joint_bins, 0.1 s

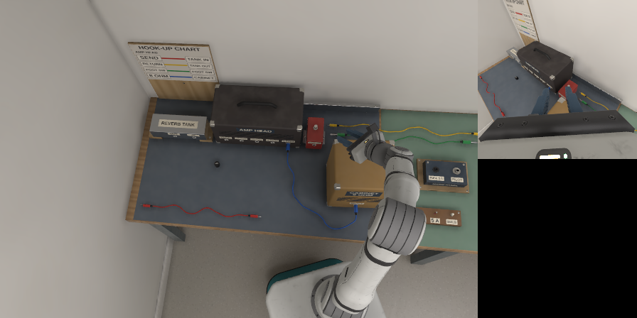R joints 39 16 125 84 47 51, 541 -185 361, 74 34 -58, 40 -92 -2, 32. Torso joints 596. Base. Camera 84 180 1609, 36 -1 -93, -26 -96 -10

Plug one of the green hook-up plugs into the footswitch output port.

128 130 126 127 128 129 73 128 138 129 116
